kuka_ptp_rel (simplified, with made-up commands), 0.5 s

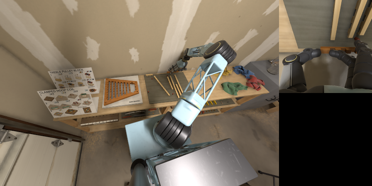R joints 57 67 31 69 -29 48 -106, 726 -527 70, 12 6 -99, 15 99 7, 22, tips 0 -25 158, 30 98 175, 0 21 161, -30 98 176. Torso joints 651. Base. Head -16 57. Camera 8 183 929, 52 -15 -84, -27 -96 0

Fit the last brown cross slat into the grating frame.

PTP_REL {A1 1.38, A2 -11.88, A3 -1.55, A4 25.89, A5 -2.20, A6 -13.68, A7 8.88}
GRIP(7.8)
SET_index({index_x 0.0, index_y -0.9, index_z 0.6})
